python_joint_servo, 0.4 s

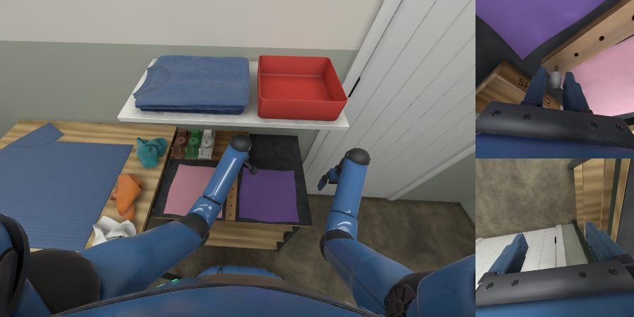R joints 23 19 84 0 -103 -23, 516 -396 23, 0 0 -100, 0 100 0, 94. L joints -24 24 82 -11 -100 61, 569 45 57, 16 13 -98, -64 77 0, 30. Torso joints 619. Head 3 54. Camera 103 4 794, 58 3 -81, 5 -100 0
right.servo_j([0.393, 0.335, 1.459, 0.000, -1.794, -0.393])
right.gripper.move(0.094)
left.servo_j([-0.415, 0.415, 1.431, -0.185, -1.750, 1.070])
left.gripper.move(0.030)
torso.move(0.619)
head.move(0.051, 0.950)

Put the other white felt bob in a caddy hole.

left.servo_j([-0.412, 0.418, 1.425, -0.182, -1.753, 1.067])
left.gripper.move(0.026)
head.move(0.053, 0.949)
